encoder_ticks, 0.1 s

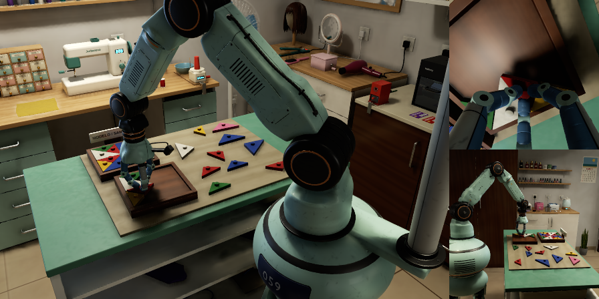R joints 73 36 105 8 37 -91, 132 -475 56, -1 0 -100, 98 21 -1, 10, tips 0 -11 147, 12 7 146, -12 7 146. Torso joints 301. Base. Camera 592 374 672, -60 -65 -48, -73 68 -1
2873,2459,3245,2141,2473,1009,10,0,-11,147,12,7,146,-12,7,146,301,0,0,2048

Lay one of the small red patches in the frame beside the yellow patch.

2872,2465,3242,2141,2469,1009,0,0,-5,143,6,3,142,-5,3,143,301,0,0,2048
